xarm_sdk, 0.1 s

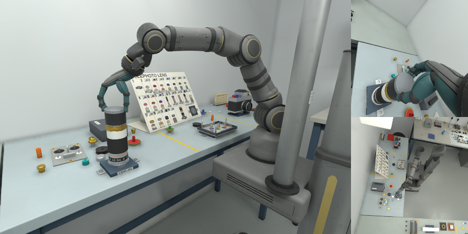R 294 500 189, 0 1 -100, 77 64 1, 51, tips 13 8 105, 20 71 105, 5 71 105. Base. Camera -222 712 314, 73 -63 -27, -65 -76 2
arm.set_servo_cartesian([293.7, 499.9, 189.0, 179.7, -0.6, 129.9])
arm.set_gripper_position(537)
arm.move_thumb(12.7, 7.7, 104.5)
arm.move_index(19.9, 71.1, 105.1)
arm.move_middle(4.5, 71.5, 104.8)
base.move(0.0, 0.0, 0.0)

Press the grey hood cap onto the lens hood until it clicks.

arm.set_servo_cartesian([293.6, 499.2, 192.5, 180.0, -0.4, 129.8])
arm.set_gripper_position(383)
arm.move_thumb(16.5, 54.4, 87.6)
arm.move_index(17.5, 43.9, 99.2)
arm.move_middle(5.1, 48.1, 98.4)
base.move(0.0, -0.1, 0.0)
